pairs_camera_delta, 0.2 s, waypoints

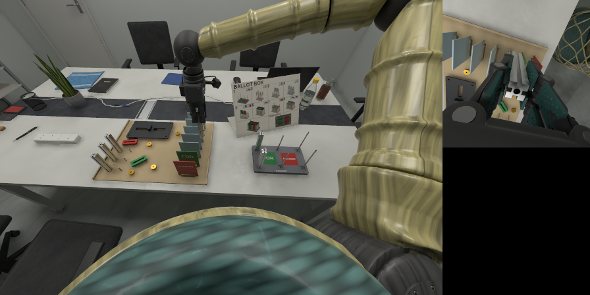R -85 -121 612, 0 63 77, -5 77 -63, 21. Base. Head -15 51. Camera 709, 0 -63 -78

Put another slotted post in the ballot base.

position x=+53 y=-6 z=+5 rotation rx=-0.1 ry=+0.4 rz=-0.2 grip=-21 | base forward=+0 left=+0 turn_left=+0.0 | head pan=+0.1 tilt=+0.0
